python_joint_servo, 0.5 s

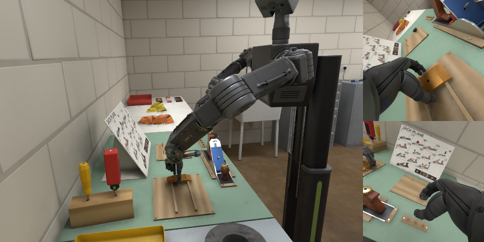R joints 53 101 -86 138 50 -24 60, 347 -279 1029, -3 37 -93, 100 8 0, 32, tips 12 17 104, 20 62 105, 5 62 106, -8 34 56, -18 34 49. L joints 79 42 -122 89 125 -23 -63, 476 141 881, 0 0 -100, -20 98 0, 60, tips 13 -3 105, 20 -76 105, 5 -76 105, -8 -33 55, -18 -32 50. Torso joints 846. Base. Camera 420 1017 1357, 4 -96 -27, -100 -3 -3
right.servo_j([0.922, 1.765, -1.494, 2.417, 0.865, -0.414, 1.048])
right.gripper.move(0.032)
right.move_thumb(0.012, 0.017, 0.104)
right.move_index(0.020, 0.062, 0.105)
right.move_middle(0.005, 0.062, 0.106)
right.move_ring(-0.008, 0.034, 0.056)
right.move_little(-0.018, 0.034, 0.049)
left.servo_j([1.386, 0.734, -2.130, 1.546, 2.180, -0.400, -1.106])
left.gripper.move(0.060)
left.move_thumb(0.013, -0.003, 0.105)
left.move_index(0.020, -0.076, 0.105)
left.move_middle(0.005, -0.076, 0.105)
left.move_ring(-0.008, -0.033, 0.055)
left.move_little(-0.018, -0.032, 0.050)
torso.move(0.846)
base.move(0.000, 0.000, 0.000)

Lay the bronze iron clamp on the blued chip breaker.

right.gripper.move(0.033)
right.move_thumb(0.012, 0.016, 0.104)
right.move_index(0.020, 0.061, 0.105)
right.move_little(-0.018, 0.033, 0.048)
left.servo_j([1.377, 0.731, -2.127, 1.541, 2.179, -0.397, -1.109])
left.gripper.move(0.053)
left.move_thumb(0.013, -0.006, 0.105)
left.move_index(0.020, -0.071, 0.105)
left.move_middle(0.005, -0.070, 0.105)
left.move_ring(-0.008, -0.033, 0.056)
left.move_little(-0.018, -0.032, 0.051)
